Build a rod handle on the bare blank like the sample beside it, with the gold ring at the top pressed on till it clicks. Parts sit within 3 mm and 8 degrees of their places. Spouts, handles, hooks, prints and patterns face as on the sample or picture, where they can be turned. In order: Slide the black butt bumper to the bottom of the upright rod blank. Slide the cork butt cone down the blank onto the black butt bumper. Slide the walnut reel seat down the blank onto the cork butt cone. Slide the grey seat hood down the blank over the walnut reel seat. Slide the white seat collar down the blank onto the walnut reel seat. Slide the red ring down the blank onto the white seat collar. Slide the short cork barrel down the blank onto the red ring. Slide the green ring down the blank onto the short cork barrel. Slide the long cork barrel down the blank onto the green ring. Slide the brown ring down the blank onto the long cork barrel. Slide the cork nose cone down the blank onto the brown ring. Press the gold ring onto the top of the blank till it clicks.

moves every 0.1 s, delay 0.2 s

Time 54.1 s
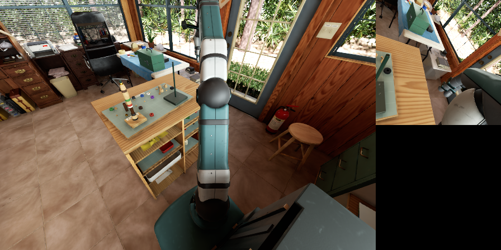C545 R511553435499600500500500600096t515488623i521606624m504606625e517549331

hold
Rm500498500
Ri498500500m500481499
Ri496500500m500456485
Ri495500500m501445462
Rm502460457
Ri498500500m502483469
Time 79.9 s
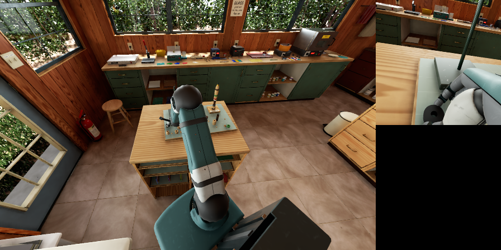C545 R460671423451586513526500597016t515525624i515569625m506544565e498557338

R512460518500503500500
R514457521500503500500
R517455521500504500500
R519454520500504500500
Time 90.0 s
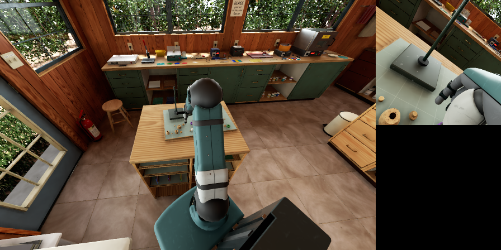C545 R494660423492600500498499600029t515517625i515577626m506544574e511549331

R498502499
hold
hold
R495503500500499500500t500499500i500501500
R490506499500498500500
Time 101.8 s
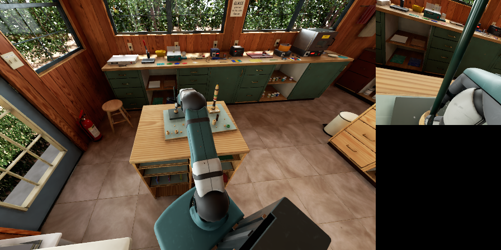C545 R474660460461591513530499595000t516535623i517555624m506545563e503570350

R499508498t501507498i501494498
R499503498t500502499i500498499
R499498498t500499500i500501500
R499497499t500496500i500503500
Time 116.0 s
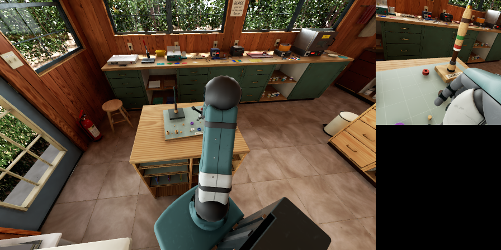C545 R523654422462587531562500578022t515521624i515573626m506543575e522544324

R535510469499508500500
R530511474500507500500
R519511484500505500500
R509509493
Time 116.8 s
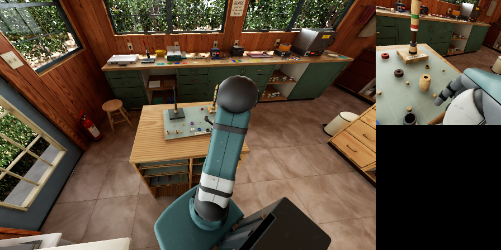C545 R543662403468588536575500567022t515521624i515573626m506543575e528542319

R498502503500499500500
R494505507500498500500
R488510513500496500500
R484514516500495500500
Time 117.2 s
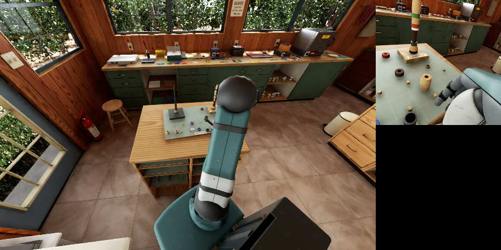C545 R542662404468588536574500567022t515521624i515573626m506543575e528542320

R486517514500496500500
R491518509
R495515504500499500500
R498510501
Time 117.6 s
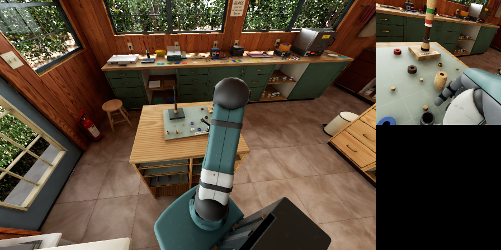C545 R537669409466588533570500571022t515521624i515573626m506543575e528546327

R500505500
hold
hold
Rt500505500i500494500
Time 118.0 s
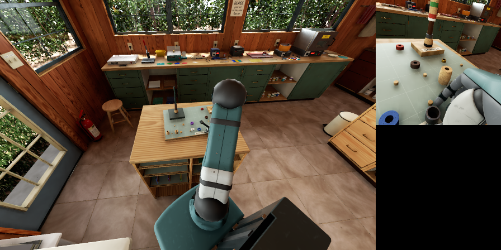C545 R536673410466588533570500572023t515521624i515573626m506543575e528549331

hold
Rt500505500i500494500
Rt500504500i500494499
Rt500504500i500494499
Ri500494500
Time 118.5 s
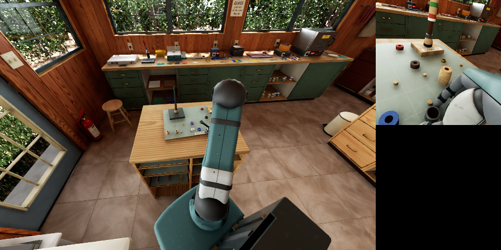C545 R536672410466588533570500572015t516525624i516568626m506543575e528549331

Rt499504500i499499500
Rt500503499i500498499m500500499
Rt500508498i501494498m500500497
Rt501511497i502489497
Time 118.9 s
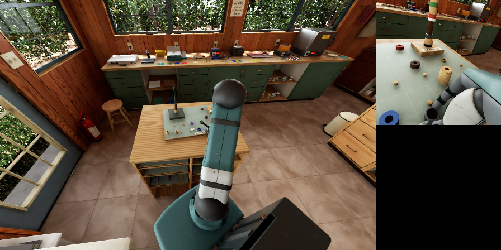C545 R536672410466588533570500572012t516527625i515564626m506543575e528549331

R500500500t500507498i501493498m500500497
Rt500503499i500497499m500500497
Rm500500497
Rm500500497
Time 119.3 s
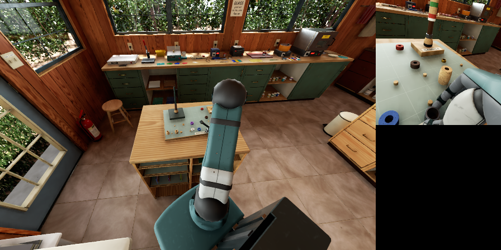C545 R536673410466588533570500572010t516528624i516563625m506543571e528549331

Rt500505499m500500497
R500499500
R500494500
R499487501
R493478506500498500500
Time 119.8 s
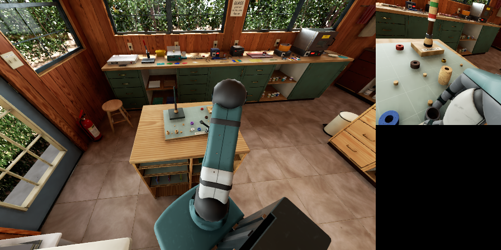C545 R536672410466588533570500572010t515528624i515564625m506543567e528549331

R485471512500496500500
R478467518500495500500
R474465523500494500500
R471465525500493500500i501495499m500501499
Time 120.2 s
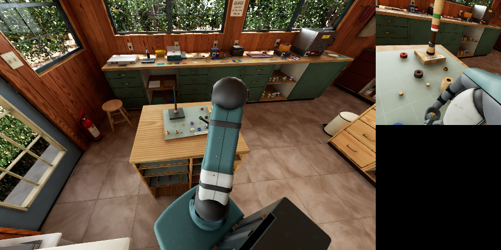C545 R533664413465588532568500574010t515528624i515564625m506543567e526545325

R470465526500494500500t501506499i501493498
R469465526500494500500t501507499i501492498m500501498
R468466526500494500500t501508499i501491498m500501498
R468467526500494500500t501510498m500501498
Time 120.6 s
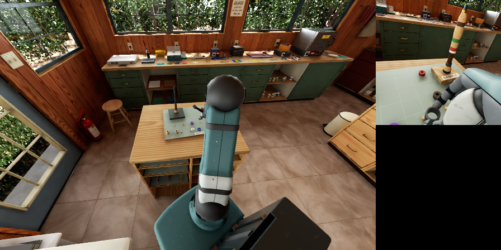C545 R521648423462588529561500580011t515528624i516563625m506544566e521542321

R469467526500494500500t501511497i501490497m500500498
R469467526501495500500
R468467526501495501500t501512497i502488497
R468467526500495500500
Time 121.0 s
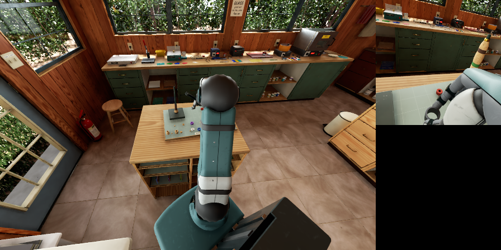C545 R508634434460588525553500585010t515529624i515563625m506545564e517542321

R469467526500495500500
R469467525500495500500
R468467525501495500500
R470469523501496501500
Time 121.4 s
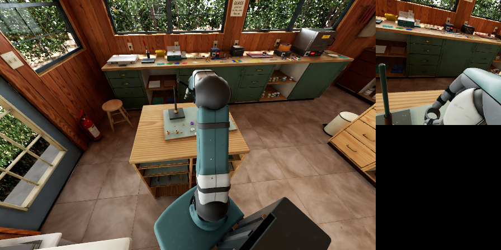C545 R495619446458588521546500589010t515529624i515563626m507545563e514544325

R473472520500497501500
R480479514500497500500
R486487508501498500500
R493493504t501509498i501489497
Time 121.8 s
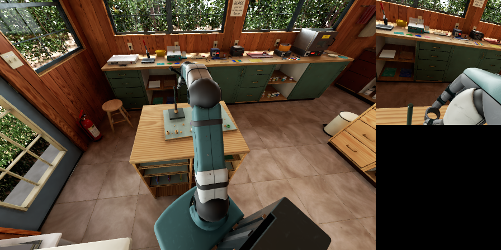C545 R482606455456588519541501591010t515529624i515563626m507545563e510549331

Rt501506499i501493498
Rt501505499i501494498m500500501
Rm500500502
R499500500
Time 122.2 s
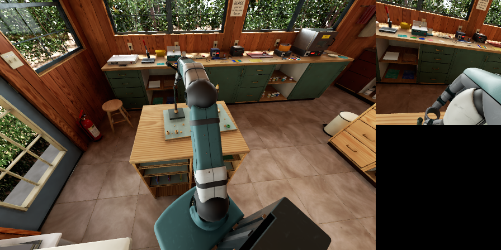C545 R478602458456588518539500592010t515529624i515563626m507545563e508551333

R494502502500499500500i501495499m500500502
R489503504500498500500
R490504504
R493505503
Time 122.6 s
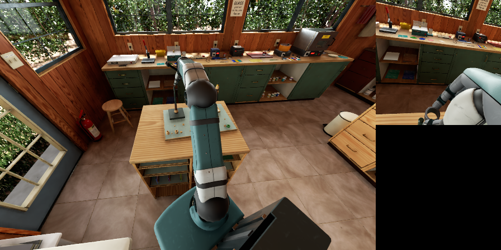C545 R477602458456588518538500592011t515528624i516563625m507545565e508552334

R497507501
R499508500
R500509500
R500508500
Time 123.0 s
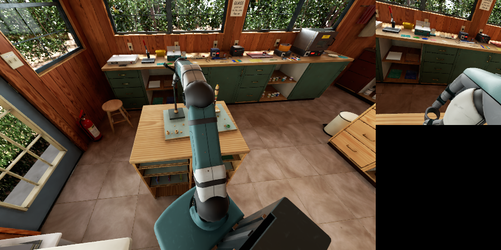C545 R474605459455588518537500593011t515528624i516564626m507545565e507553336

R500505500
R500502500
hold
hold
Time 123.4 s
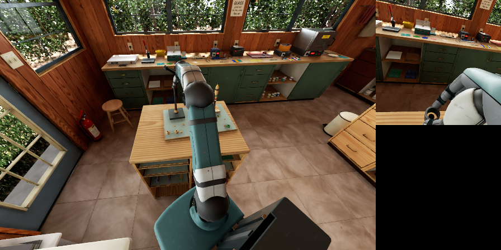C545 R474608459455588518537500593011t515528624i516564626m507545565e507553336

R500507500
R500516500t501506499i500493498
R500529500
R500538500
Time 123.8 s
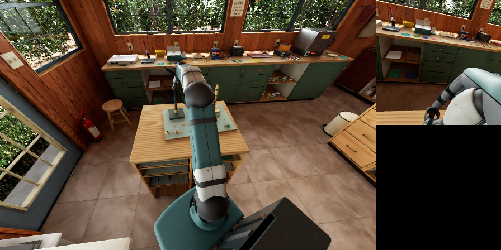C545 R474610460455588518537500593011t515528624i516563626m507545565e506554336

R500543500
R500544500
R500544500
R500541500
